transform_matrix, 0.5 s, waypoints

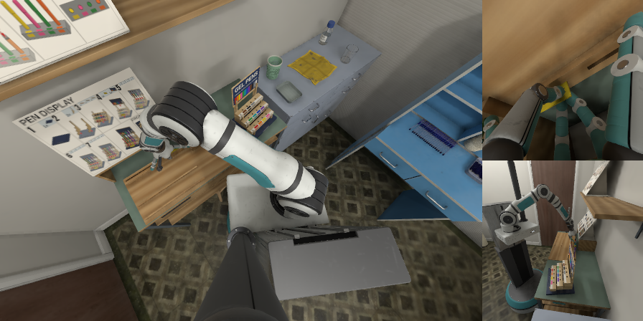R 401 545 898, 26 16 -95, 81 49 31, 2, tips 0 -9 146, 109 -35 133, 6 7 147, -6 6 148, -111 -36 131. Base. Camera -3 184 1705, 36 -4 -93, -11 -99 0
matrix: -0.520 0.813 0.262 0.401 0.854 0.495 0.159 0.545 -0.001 0.306 -0.952 0.898; gripper: 0.002; thumb: 0.000 -0.009 0.146; index: 0.109 -0.035 0.133; middle: 0.006 0.007 0.147; ring: -0.006 0.006 0.148; little: -0.111 -0.036 0.131
base: 0.000 0.000 0.000

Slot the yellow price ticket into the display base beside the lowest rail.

matrix: -0.520 0.812 0.265 0.395 0.854 0.494 0.162 0.541 0.001 0.310 -0.951 0.928; gripper: 0.000; thumb: 0.000 -0.001 0.141; index: 0.097 -0.032 0.141; middle: 0.000 0.001 0.142; ring: 0.000 0.001 0.142; little: -0.101 -0.033 0.140
